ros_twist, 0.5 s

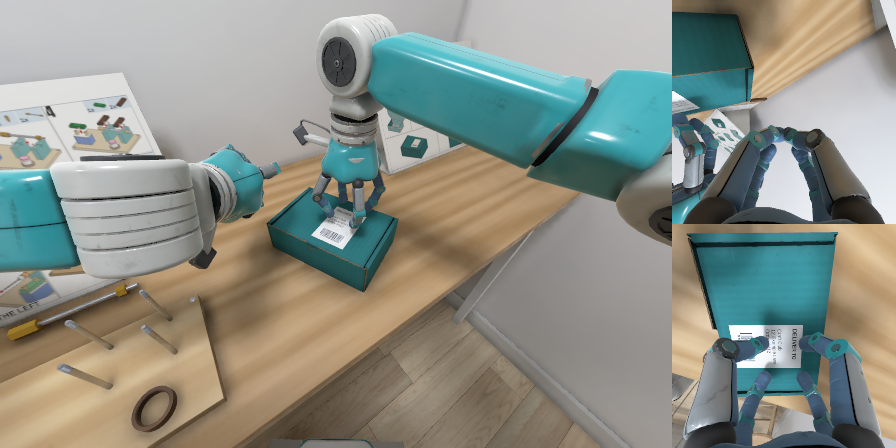R 473 -15 910, 3 1 -100, 25 -97 0, 48, tips 0 -31 123, 30 0 123, 0 30 123, -31 0 124. L 469 131 966, 89 -2 -46, -18 91 -37, 14, tips 0 6 123, 5 0 123, 0 -21 123, -21 0 123. Base. Head 1 43. Camera 159 1 1169, 73 1 -69, 1 -100 0

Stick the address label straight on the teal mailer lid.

right_twist: {linear: {x: -0.046, y: 0.031, z: -0.024}, angular: {x: 0.03, y: 0.06, z: 0.03}}
right_gripper: {position: 0.047}
right_thumb: {thumb_x: 0.000, thumb_y: 0.000, thumb_z: 0.000}
right_index: {index_x: 0.000, index_y: 0.000, index_z: 0.000}
right_middle: {middle_x: 0.000, middle_y: 0.000, middle_z: 0.000}
right_ring: {ring_x: 0.000, ring_y: 0.000, ring_z: 0.000}
left_twist: {linear: {x: 0.000, y: 0.000, z: 0.000}, angular: {x: 0.00, y: 0.00, z: 0.00}}
left_gripper: {position: 0.000}
left_thumb: {thumb_x: 0.000, thumb_y: 0.000, thumb_z: 0.000}
left_index: {index_x: 0.000, index_y: 0.000, index_z: 0.000}
left_middle: {middle_x: 0.000, middle_y: 0.000, middle_z: 0.000}
left_ring: {ring_x: 0.000, ring_y: 0.000, ring_z: 0.000}
cmd_vel: {linear: {x: 0.000, y: 0.000}, angular: {z: 0.000}}
head: {pan: 0.00, tilt: 0.00}
